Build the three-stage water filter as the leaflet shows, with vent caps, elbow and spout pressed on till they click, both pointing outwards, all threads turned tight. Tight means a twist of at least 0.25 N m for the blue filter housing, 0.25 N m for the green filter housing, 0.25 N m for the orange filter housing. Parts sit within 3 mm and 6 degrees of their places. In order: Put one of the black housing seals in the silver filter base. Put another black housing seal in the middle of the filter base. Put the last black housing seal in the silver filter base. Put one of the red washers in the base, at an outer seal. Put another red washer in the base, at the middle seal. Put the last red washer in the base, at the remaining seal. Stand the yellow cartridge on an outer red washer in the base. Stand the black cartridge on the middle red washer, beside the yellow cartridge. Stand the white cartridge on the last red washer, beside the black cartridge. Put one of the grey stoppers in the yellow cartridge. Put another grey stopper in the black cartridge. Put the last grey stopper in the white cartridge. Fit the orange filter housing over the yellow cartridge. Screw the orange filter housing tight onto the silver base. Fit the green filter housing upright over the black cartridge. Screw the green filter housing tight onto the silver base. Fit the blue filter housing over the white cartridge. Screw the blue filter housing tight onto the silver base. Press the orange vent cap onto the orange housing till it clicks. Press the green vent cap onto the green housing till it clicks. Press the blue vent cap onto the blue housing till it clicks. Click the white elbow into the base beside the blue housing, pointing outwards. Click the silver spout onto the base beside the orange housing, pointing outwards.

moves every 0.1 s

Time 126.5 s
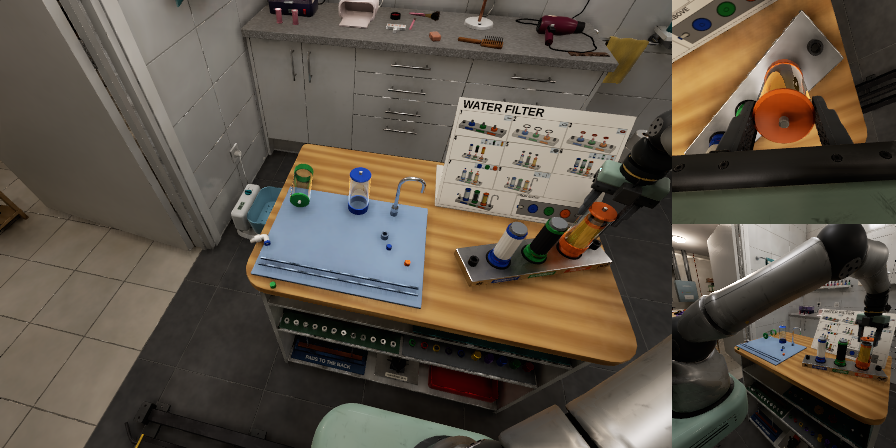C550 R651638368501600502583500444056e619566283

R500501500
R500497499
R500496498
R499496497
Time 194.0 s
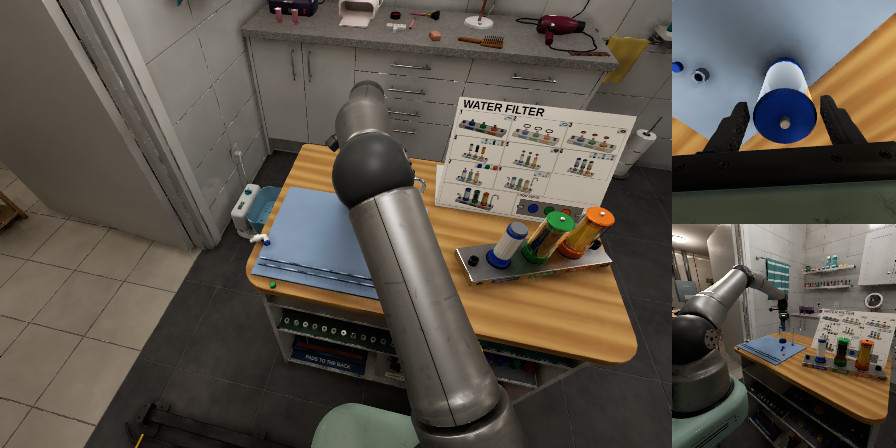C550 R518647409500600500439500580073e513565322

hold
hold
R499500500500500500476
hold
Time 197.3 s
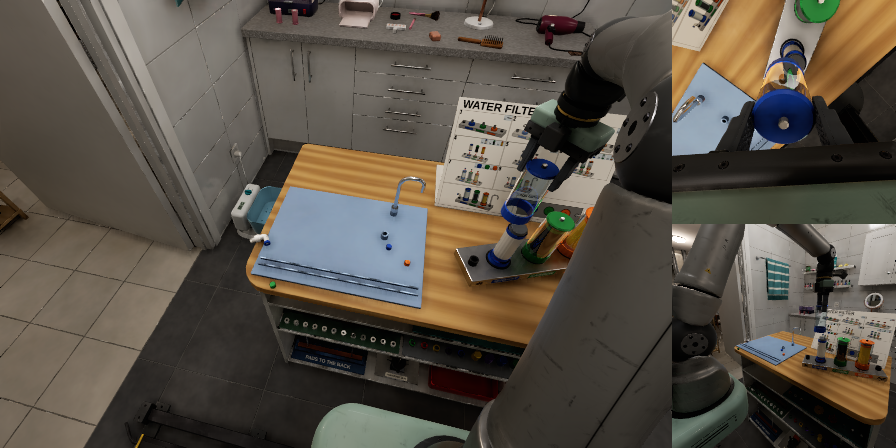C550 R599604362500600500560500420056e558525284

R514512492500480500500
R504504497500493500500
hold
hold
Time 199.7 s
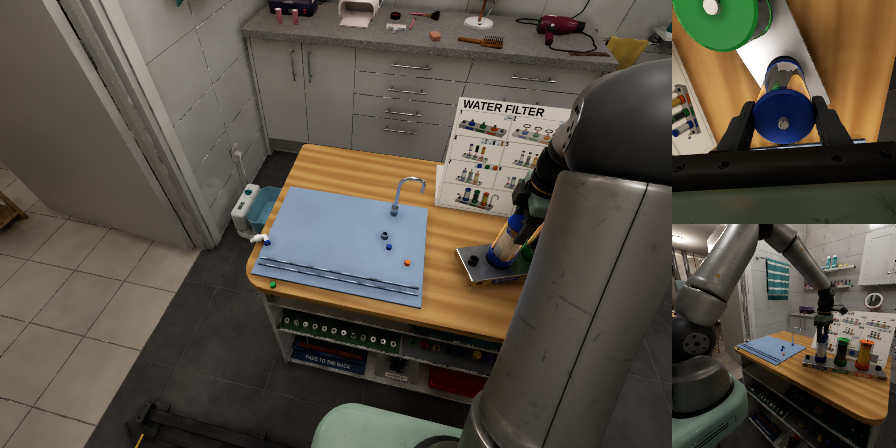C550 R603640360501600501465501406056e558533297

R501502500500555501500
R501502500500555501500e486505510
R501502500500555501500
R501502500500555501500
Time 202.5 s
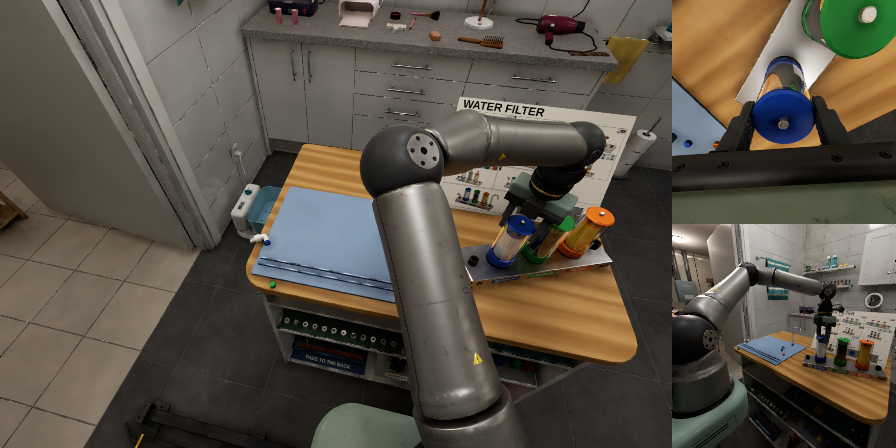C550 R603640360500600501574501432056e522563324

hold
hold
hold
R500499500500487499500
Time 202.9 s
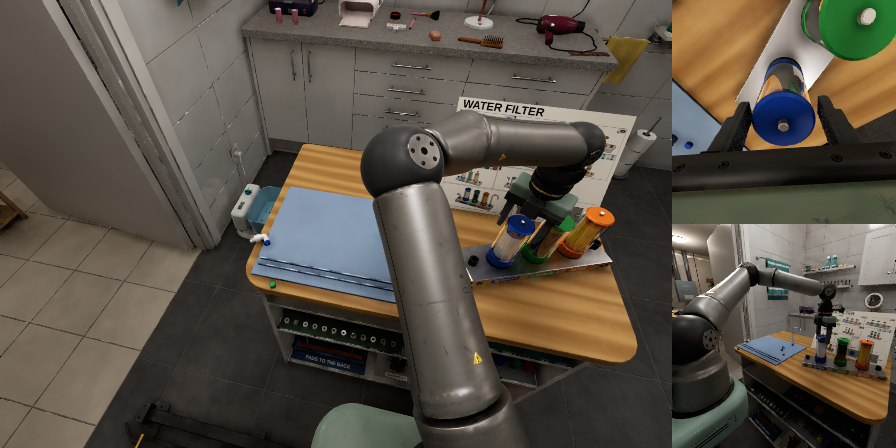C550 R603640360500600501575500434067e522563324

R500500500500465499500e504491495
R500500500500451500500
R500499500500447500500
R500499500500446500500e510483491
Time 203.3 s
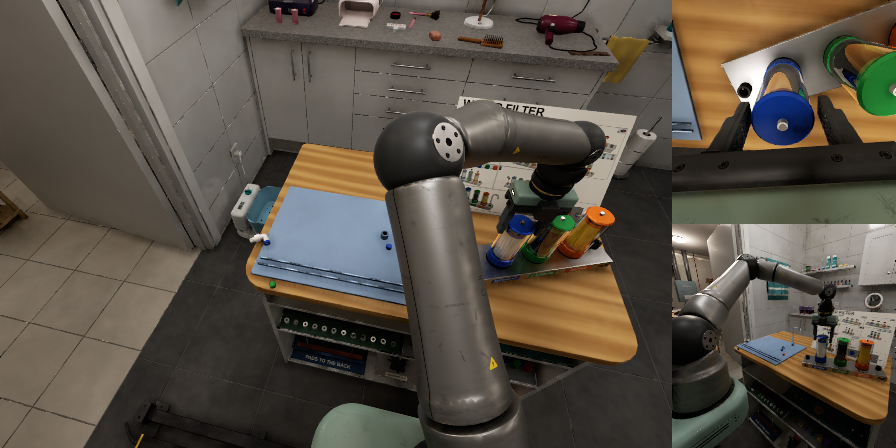C550 R603640360500600501600500502067e525556320

R500500500500446500500
R500500501500446500500
R500499500500446500500
R500500500500446499500e512485490
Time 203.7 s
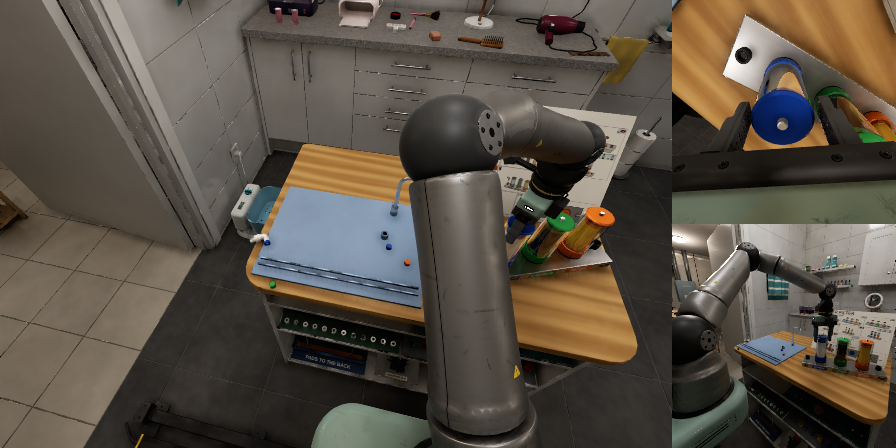C550 R603640360500600501565500576067e531549316

R500500500500446499500
R499500500500446500500
R500500500500446500500e515488489
R500500500500446500500
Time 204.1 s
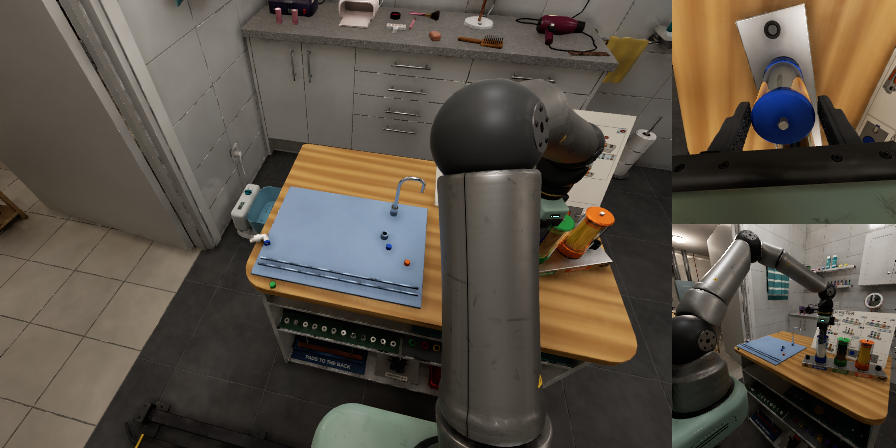C550 R603640360500600501487499599067e537543311

R500500500500446500500
R501499500500446500500
R500500500500447500500e513492492
R499500500500447499500
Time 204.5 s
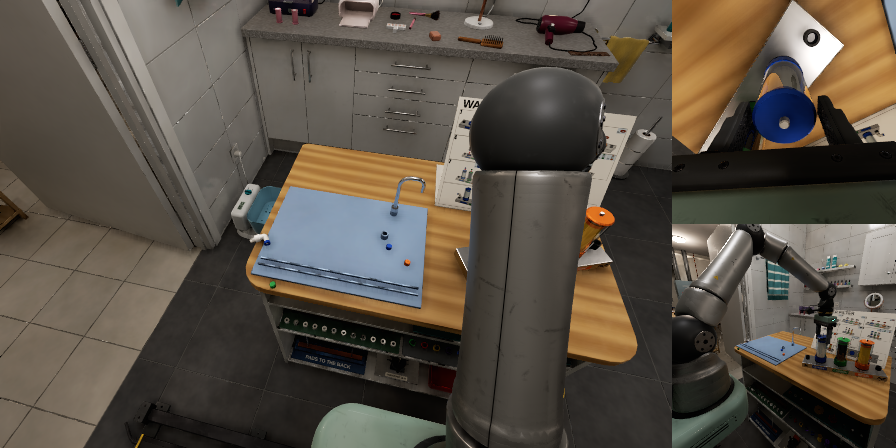C550 R603640360500600501418500557067e544538306

R499500500500446499500
R501499499500446500500
R501500500500446500500
R500500500500446500500e512496493
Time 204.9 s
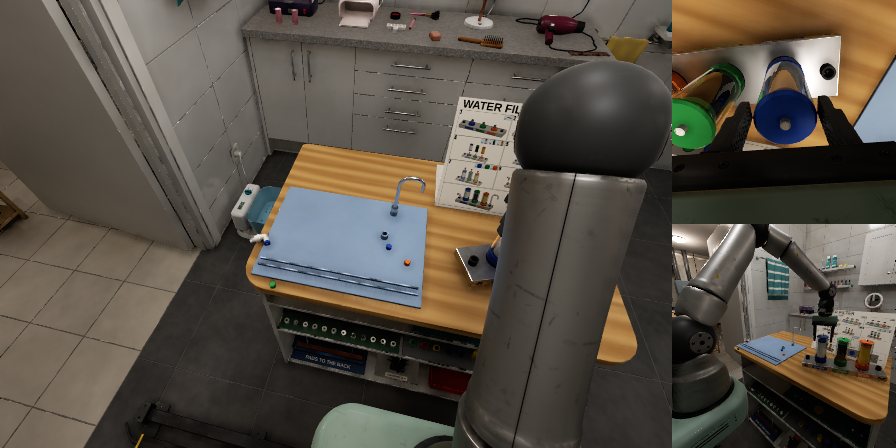C550 R603640360500600501403500477067e551535302

R500500500500447499500
R499500500500446499500
R500500500500446500500
R500500500500447500500
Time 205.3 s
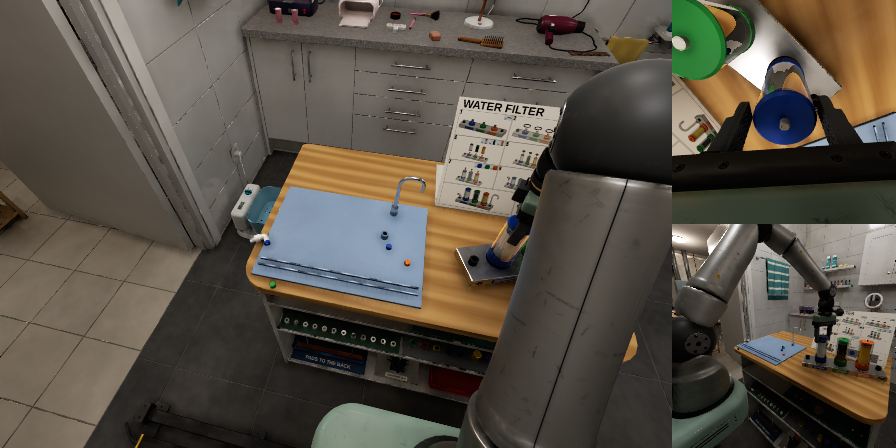C550 R603640360500600501452501412067e557533298

R500500500500446499500
R500500500500446499500e510498495
R500500500500447500500
R500500500500446500500
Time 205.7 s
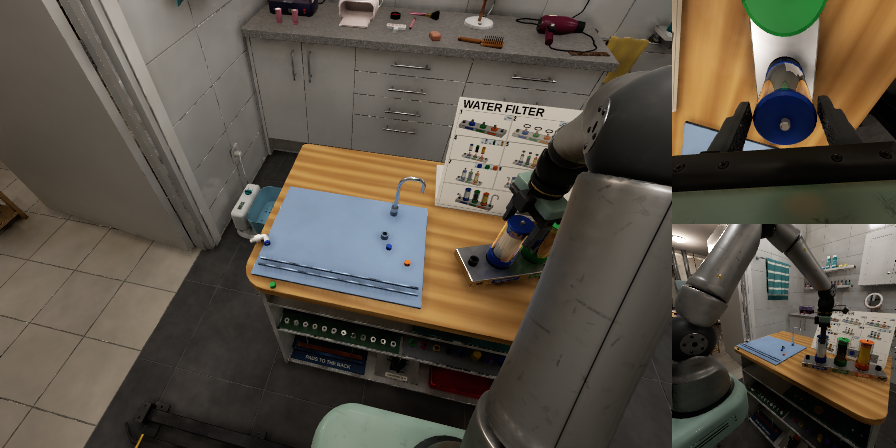C550 R603640360500600501533501406067e562532295

R501500500500446500500
R500500500500459500500
R500500500500481500500
hold
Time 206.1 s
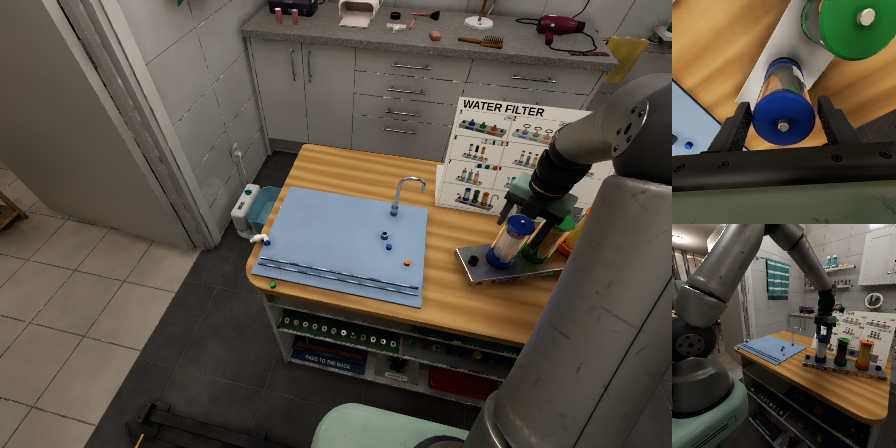C550 R603640360500600501573500432067e567532293

R500500500500500500500
hold
R500500500500500500482
hold
hold
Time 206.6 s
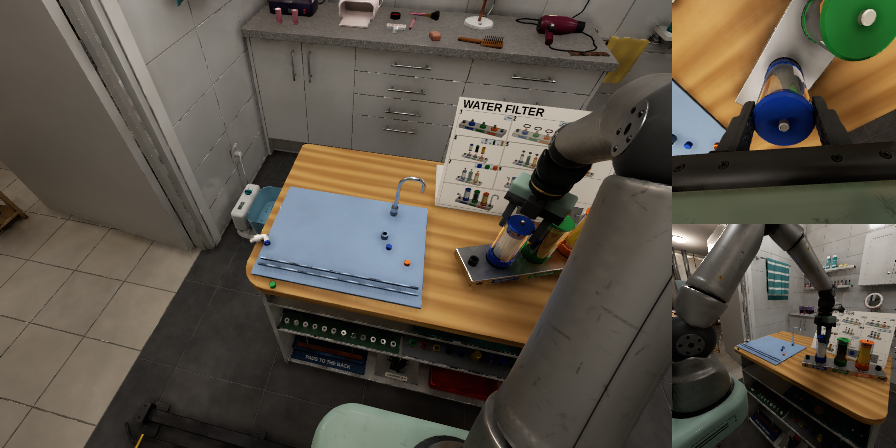C550 R603640360500600501573500432056e567532293

hold
R500500500500513500500
R500500500500535500491e489501505
R500500500500549500500
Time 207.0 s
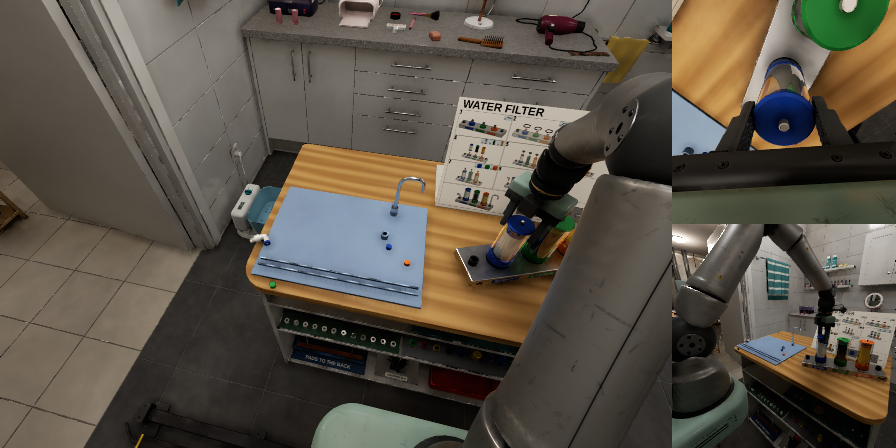C550 R603640360500600501554500416056e564532294

R500500500500553500500
R499500500500554500500
R499500500500554500500
R499500501500554501500e486503508
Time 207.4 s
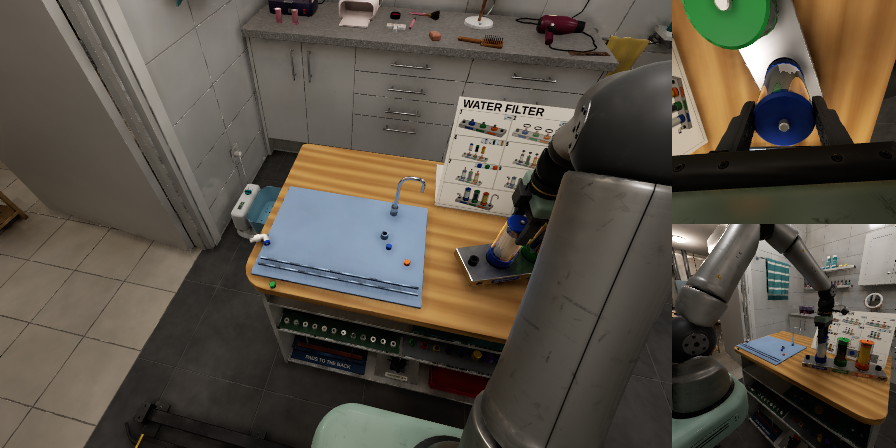C550 R603640360501600500474501403056e559533297

R499499501500554501500
R500499501500554500500
R500499501500554500500
R500499502501554500500e486504509
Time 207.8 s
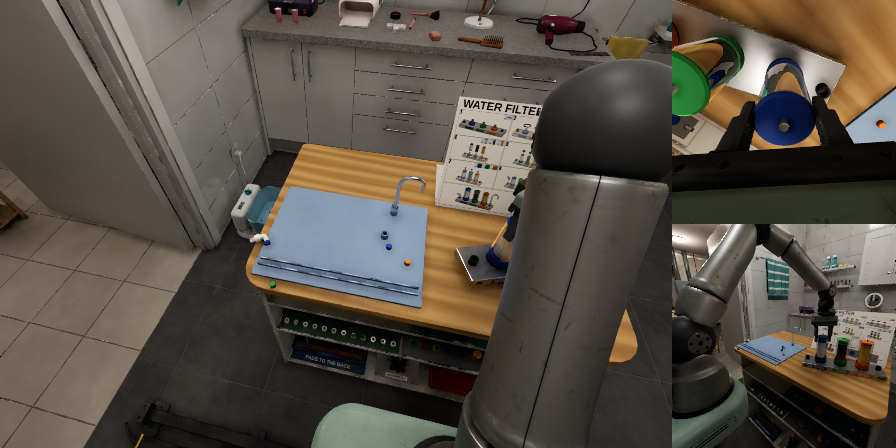C550 R603640360500600500411500455056e553534300

R500499502501554500500
R500499502501554500500
R500499502501554500500e485507509
R501499502501554500500
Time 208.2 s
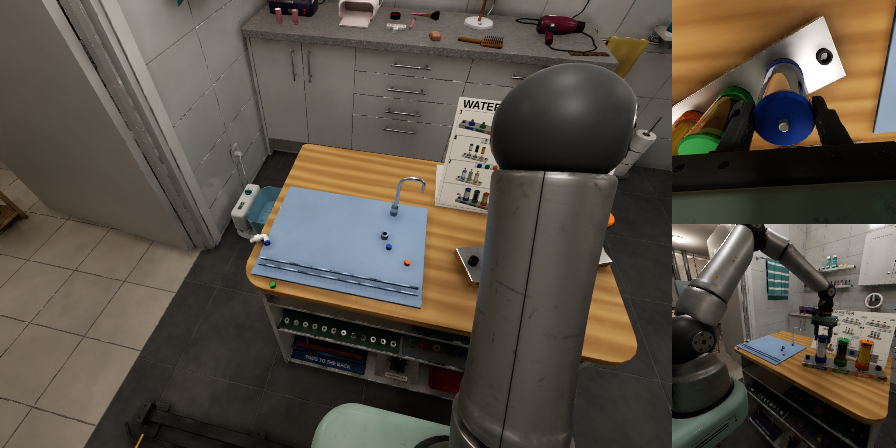C550 R602640360500600500407500536056e546537305

R501499502501554500500
R501499502501554500500e485509510
R501499502501554500500
R502499501501554500500
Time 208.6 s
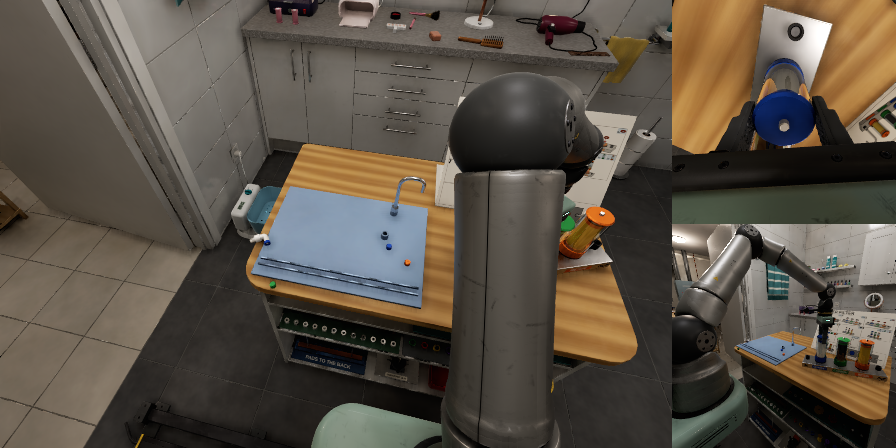C550 R602640360500600500464500593056e540541309

R502499501501554500500e484512511
R502499501501554500500
R502498501501554500500
R502498500501554499500e485515511
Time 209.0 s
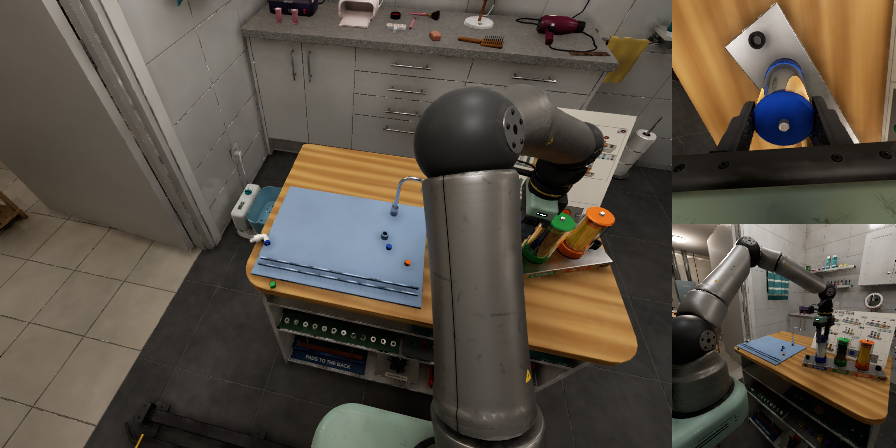C550 R602640360499600500545500589056e533546314

R502498500500554499500
R502498500500554499500
R502498500500554499500
R501498499500555500500e486518511
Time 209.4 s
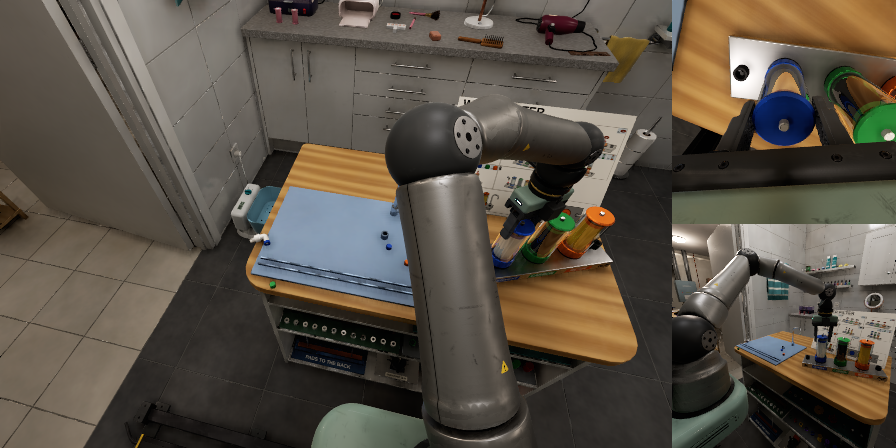C550 R603640360500600501597500526056e527553319

R501498499500554500500
R501498499500554500500
R501498499500554500500e490519509
R500498499500542500500
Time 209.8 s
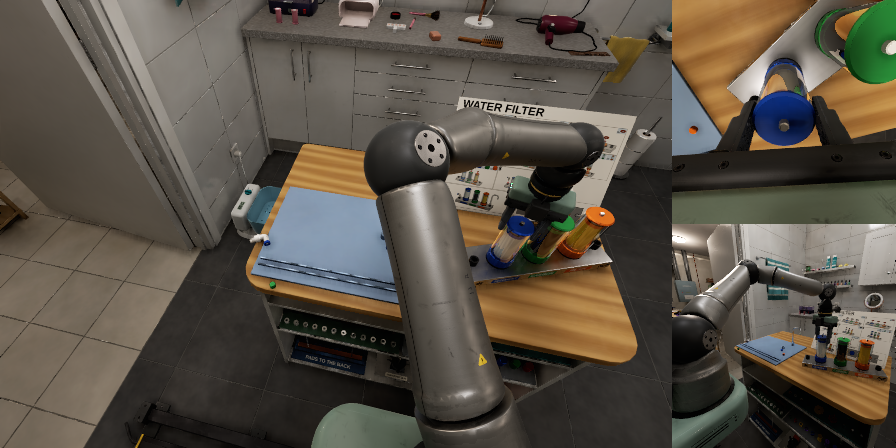C550 R603641360500600501584500446056e522562323

R500498500500519500500
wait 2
R500498500500500500500
hold
R500498500500500500511
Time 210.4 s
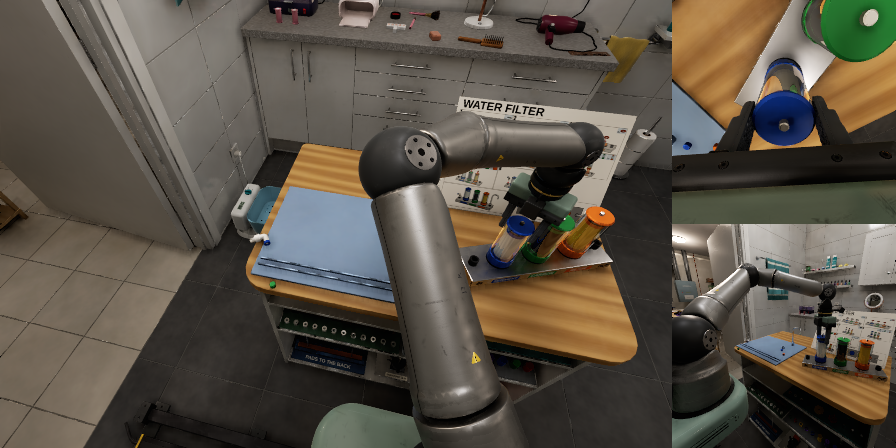C550 R603641360500600501574500432056e521564324

hold
hold
hold
R500500499500488500500
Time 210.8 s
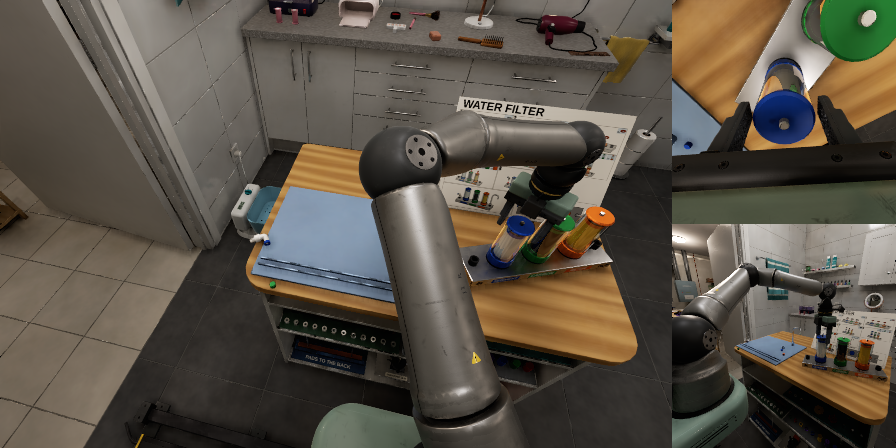C550 R603640360500600501574500432067e521563324

R500500499500466500500
R500500500499452500500e508485493
R500500500500448500500
R500500500500447500500
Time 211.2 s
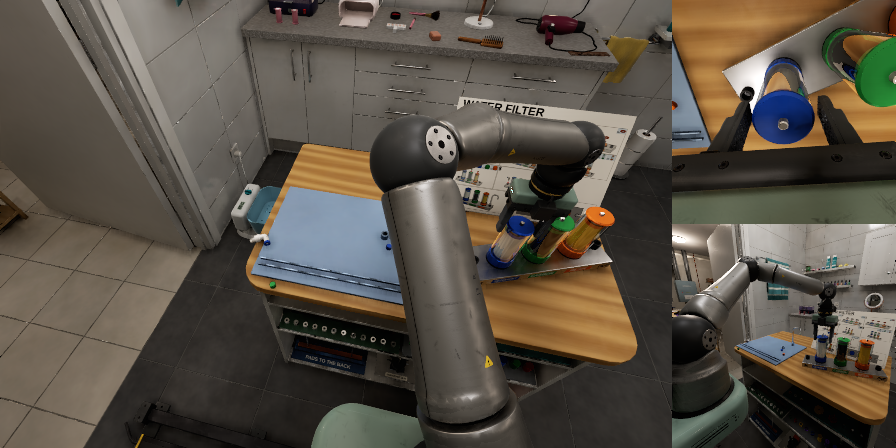C550 R603640360500600501600500490067e525557321

R500500500500447499500e509485491
R500500501500448499500
R499500500500448500500
R500499499500447500500e514484489
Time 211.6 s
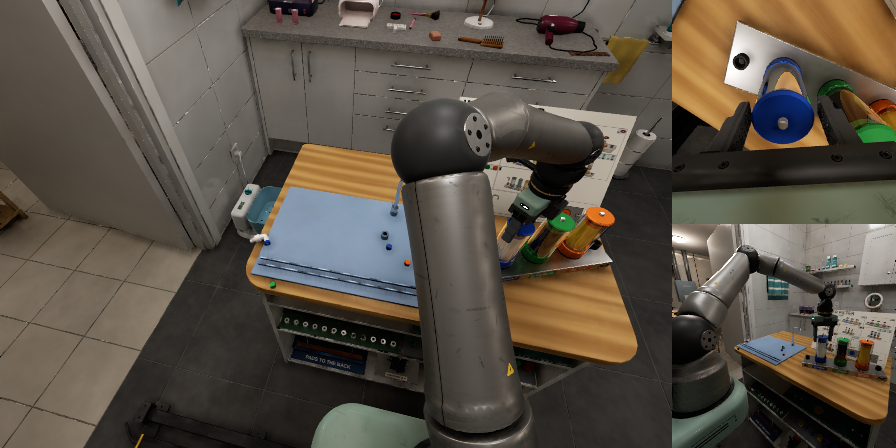C550 R603640360500600501575499566067e530550316

R500500500500447500500
R500500501500448500500
R501499500500448500500e514488490
R500499500500447500500
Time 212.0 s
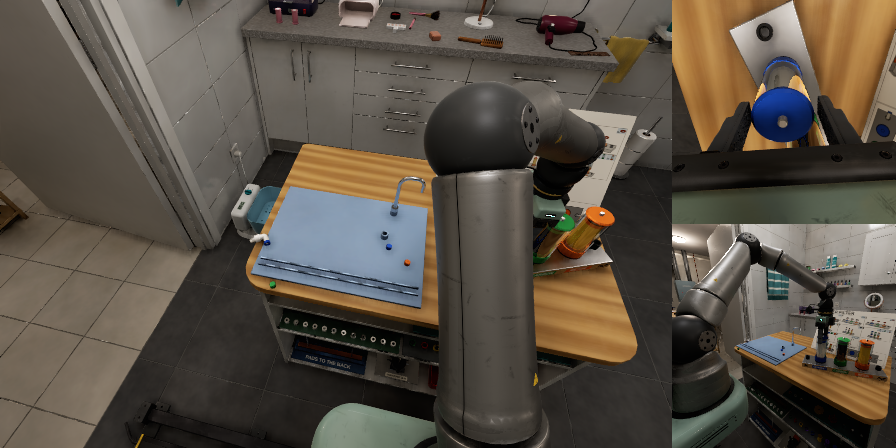C550 R603640360500600501503499600067e536543311

R499500500500447500500
R500500499500447500500
R500500500500448499500e513491491
R500500500500448499500
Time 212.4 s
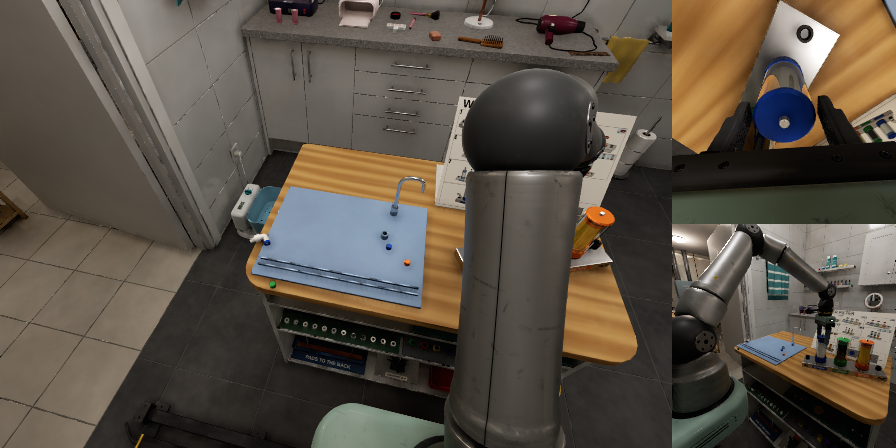C550 R603640360500600501429500570067e543538306

R500500500500447500500
R500499500500447500500
R500500500500448500500e512495493
R500500500500448500500
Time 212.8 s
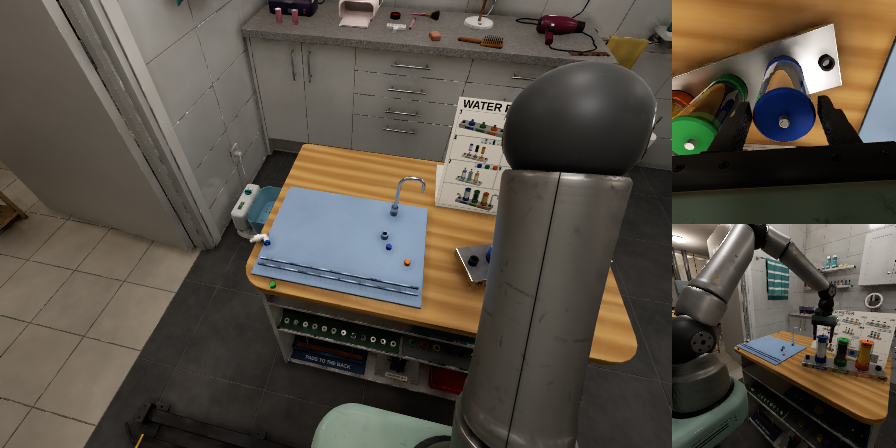C550 R603640360500600501400500496067e550535303

R501500500500447499500
R500499500500447499500
R500500500500448500500
R500500500500448500500
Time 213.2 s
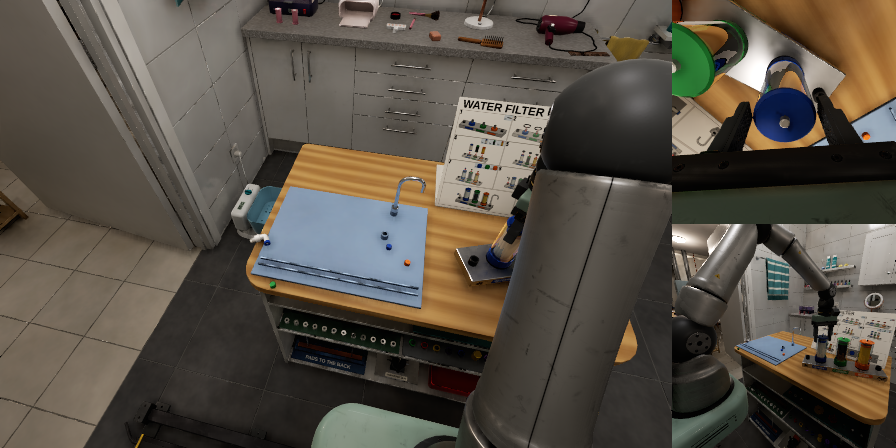C550 R603640360500600501435501424067e556533299

R500500500500447500500e510498494
R500500500500447499500
R500500500500448499500
R500500499500448500500
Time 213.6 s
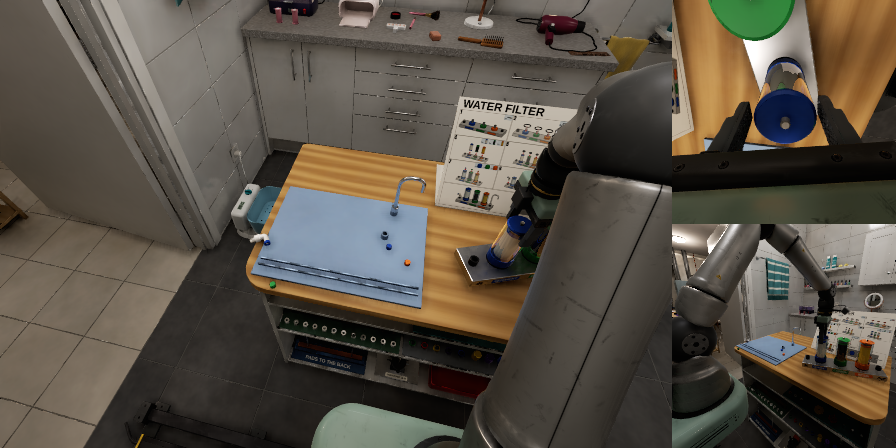C550 R603640360501600501511500401067e561532296

R500500500500448500500
R500500501500454500500
R500499500500466500500
R500500500500475500500
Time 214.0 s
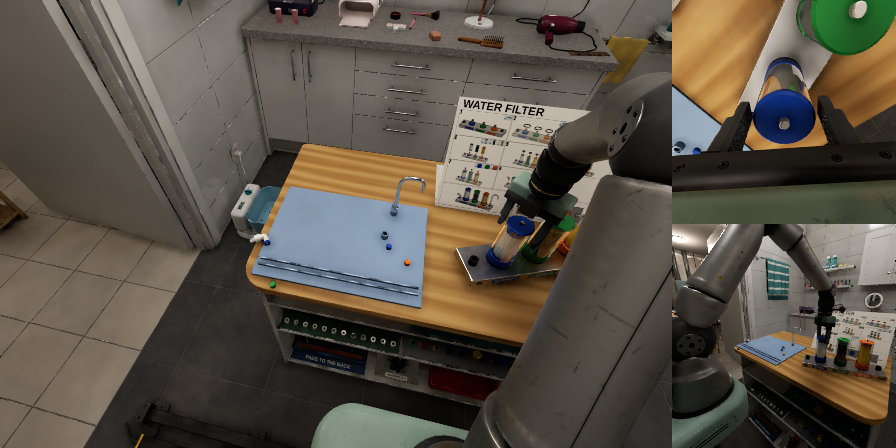C550 R603640360500600500571500430067e566532293

R500501500500478500500e515500493
R500501500500479500500e529501486
R501499500500486500500
R500499500e509501495
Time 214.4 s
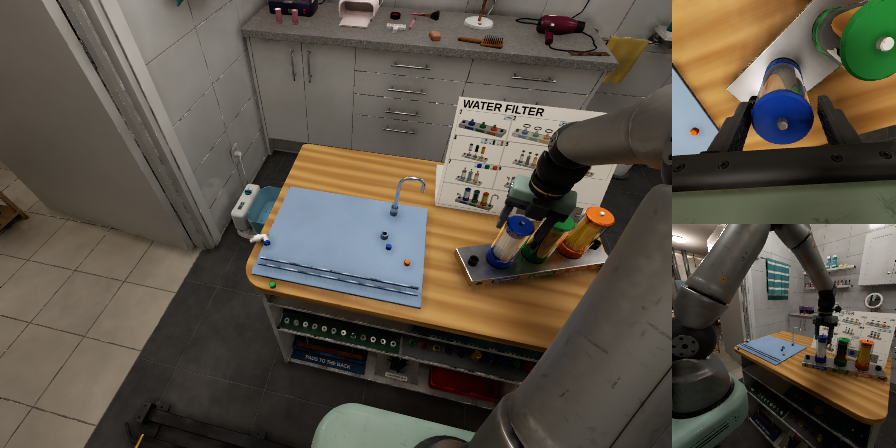C550 R603640360500600500589500453067e574532289

hold
hold
R500500500500500500482
hold
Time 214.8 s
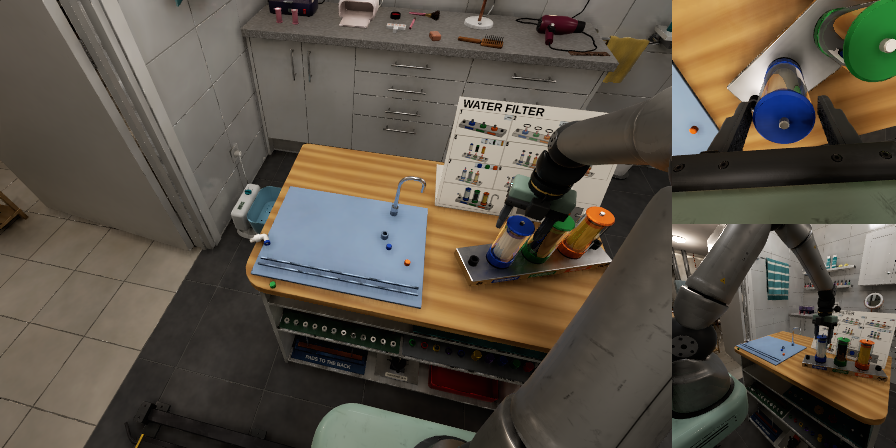C550 R603640360500600500589500454066e575532289

hold
hold
R500500500500503500500
R500500500500521500500e502500499
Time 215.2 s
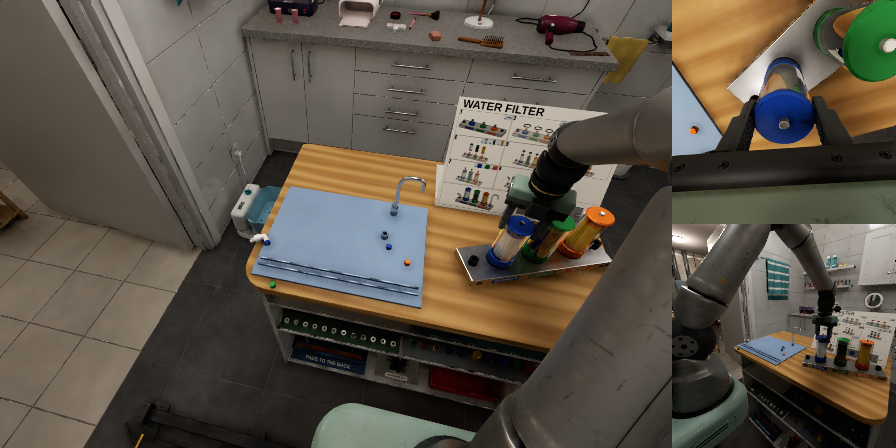C550 R603640360500600500588500453056e575532289

R500500500500542500490
R500500500500551501500
R500500500501552501500
R500500500501553500500
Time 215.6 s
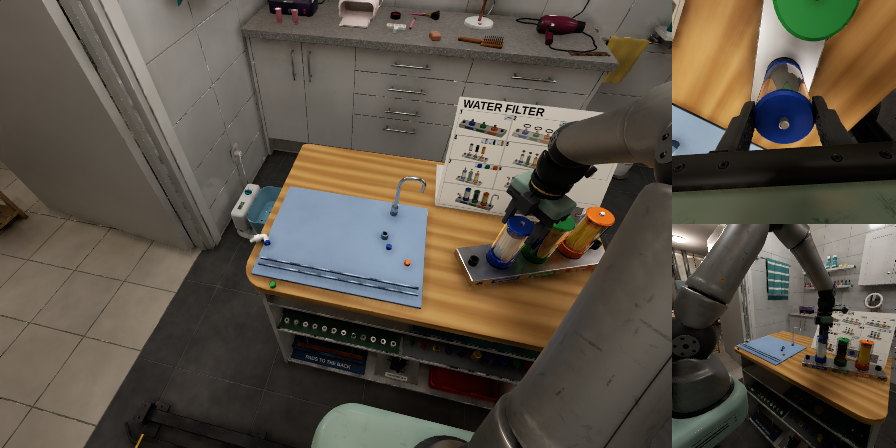C550 R603640360500600500535500406056e572532290

R500500501501553500500
R500500501501552500500
R500499501501553500500
R500499501501553500500
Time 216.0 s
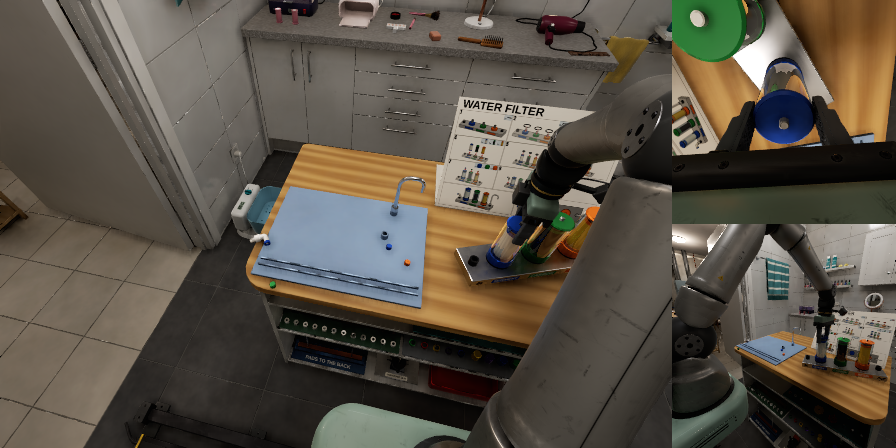C550 R603640360500600500455500411056e568532293

R500499501501552500500
R500499501501552500500
R500499502501553500500
R500499502501553500500
